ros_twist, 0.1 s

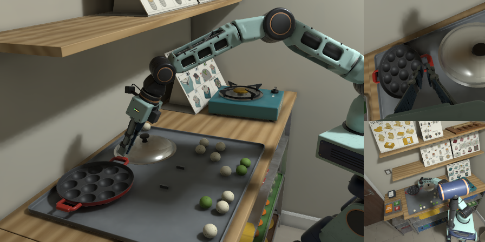R 460 641 86, 28 36 -89, 49 -85 -19, 13. Base. Camera -445 1084 595, 74 -55 -39, -60 -80 -2

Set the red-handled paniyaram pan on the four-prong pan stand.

twist: {linear: {x: 0.003, y: 0.022, z: 0.005}, angular: {x: 0.00, y: 0.00, z: 0.00}}
gripper: {position: 0.013}
cmd_vel: {linear: {x: 0.000, y: 0.000}, angular: {z: 0.00}}
